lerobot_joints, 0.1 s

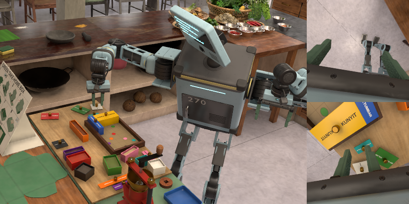R joints 119 113 -84 127 -87 94 -20, 272 -524 912, -1 -1 -100, 57 -82 0, 30. L joints 151 66 -82 123 -58 112 -116, 355 306 1103, 1 0 -100, 0 -100 0, 110. Torso joints 363. Base. Camera 1802 228 1875, -84 -25 -48, -33 94 9
{"right_j1.pos": 118.6, "right_j2.pos": 112.9, "right_j3.pos": -83.8, "right_j4.pos": 127.1, "right_j5.pos": -86.7, "right_j6.pos": 94.3, "right_j7.pos": -20.5, "right_grip.pos": 28, "left_j1.pos": 150.7, "left_j2.pos": 66.3, "left_j3.pos": -81.5, "left_j4.pos": 122.7, "left_j5.pos": -58.4, "left_j6.pos": 112.1, "left_j7.pos": -116.1, "left_grip.pos": 100, "t1.pos": 362.9, "forward.pos": 0.0, "left.pos": 0.0, "turn_left.pos": 0.0}

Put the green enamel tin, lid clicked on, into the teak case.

{"right_j1.pos": 118.4, "right_j2.pos": 116.6, "right_j3.pos": -84.6, "right_j4.pos": 120.7, "right_j5.pos": -87.8, "right_j6.pos": 93.3, "right_j7.pos": -13.7, "right_grip.pos": 28, "left_j1.pos": 151.1, "left_j2.pos": 66.0, "left_j3.pos": -81.3, "left_j4.pos": 122.4, "left_j5.pos": -58.1, "left_j6.pos": 112.5, "left_j7.pos": -116.0, "left_grip.pos": 100, "t1.pos": 360.0, "forward.pos": 0.0, "left.pos": 0.0, "turn_left.pos": 0.0}
